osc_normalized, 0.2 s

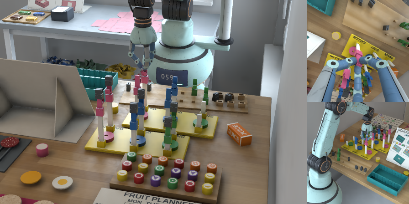R 479 -30 200, 0 3 -100, 4 100 3, 9, tips 0 -12 145, 11 6 145, -11 6 145. Base. Camera 1990 338 862, -87 -19 -46, -22 98 1

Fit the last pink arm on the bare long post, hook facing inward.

[0.000, 0.000, 0.003, 0.000, 0.000, 0.000, 0.68, 0.000, -0.041, 0.004, 0.036, 0.022, 0.005, -0.042, 0.022, 0.005, 0.000, 0.000, 0.000]
